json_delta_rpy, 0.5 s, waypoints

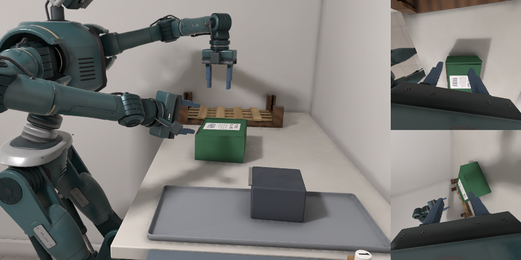R 444 -164 156, 62 74 -25, -17 -19 -97, 60. L 509 176 191, 1 -1 -100, 94 -34 1, 60. Base. Camera 519 -1150 410, -6 96 -28, 100 7 2

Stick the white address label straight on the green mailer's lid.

{"right": {"position": {"x": 0.2, "y": -0.4, "z": -0.4}}, "left": {"position": {"x": 0.4, "y": 3.2, "z": 1.2}, "rotation": {"roll": 0.5, "pitch": 0.0, "yaw": -0.5}}}
